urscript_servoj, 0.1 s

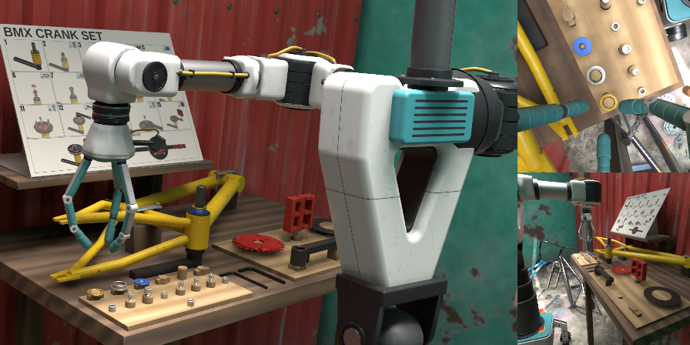R joints 93 -3 -89 99 90 -92 -32, 453 214 107, 0 -1 -100, -69 72 0, 38, tips 0 -26 199, 22 13 199, -22 13 199. Torso joints 307. Base. Camera -675 800 531, 76 -61 -22, -60 -79 11
servoj([1.6290, -0.0479, -1.5478, 1.7237, 1.5635, -1.6040, -0.5667])
rq_move(200)
set_thumb([0.000, -0.026, 0.199])
set_index([0.022, 0.013, 0.199])
set_middle([-0.022, 0.013, 0.199])
set_torso([0.307])
set_base([0.000, 0.000, 0.0000])

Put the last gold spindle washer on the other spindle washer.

servoj([1.5823, -0.0692, -1.5924, 1.7118, 1.5066, -1.5626, -0.5578])
set_index([0.021, 0.013, 0.199])
set_base([0.000, 0.000, 0.0002])
